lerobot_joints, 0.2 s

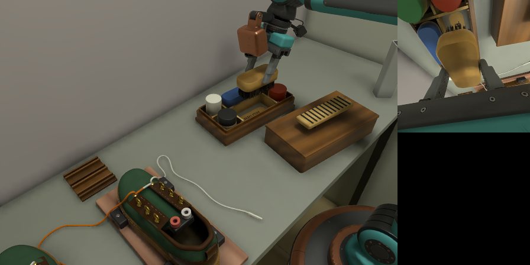R joints 6 -15 110 21 82 -85, 522 32 158, 9 35 -93, -97 24 -1, 57. Camera 128 693 629, 51 -54 -67, -75 -66 -4
{"j1.pos": 5.9, "j2.pos": -14.9, "j3.pos": 110.2, "j4.pos": 21.1, "j5.pos": 81.7, "j6.pos": -84.6, "grip.pos": 52}

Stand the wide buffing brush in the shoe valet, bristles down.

{"j1.pos": 5.4, "j2.pos": -14.7, "j3.pos": 111.0, "j4.pos": 21.7, "j5.pos": 81.1, "j6.pos": -85.4, "grip.pos": 49}
